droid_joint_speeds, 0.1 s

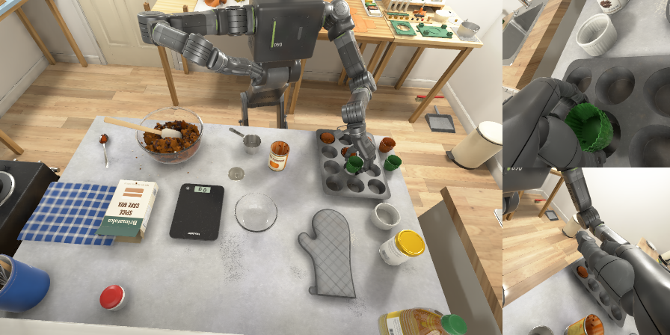R joints 114 72 -101 104 148 -79 -68, 347 -244 303, -4 26 -97, -15 95 26, 0, tips 64 96 80, 23 81 105, 5 84 111, -13 78 106, -32 68 91. L joints 52 18 -47 80 13 -93 65, 598 166 61, 0 0 -100, -87 -50 0, 52, tips 15 -12 124, 24 -79 125, 6 -79 125, -10 -41 59, -22 -41 53. Torso joints 383. Base. Camera 1085 -398 865, -56 15 -82, 20 98 4

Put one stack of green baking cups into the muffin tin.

[0.00, 0.00, 0.00, 0.00, 0.00, 0.00, 0.00, 1.00, 0.000, 0.000, 0.000, 0.000, 0.000, 0.000, 0.000, 0.000, 0.000, 0.000, 0.000, 0.000, 0.000, 0.000, 0.000, -0.02, 0.00, -0.01, -0.04, -0.01, 0.05, 0.00, 0.61, 0.000, 0.000, 0.000, 0.000, 0.000, 0.000, 0.000, 0.000, 0.000, 0.000, 0.000, 0.000, 0.000, 0.000, 0.000, 0.000, 0.000, 0.000, 0.00]
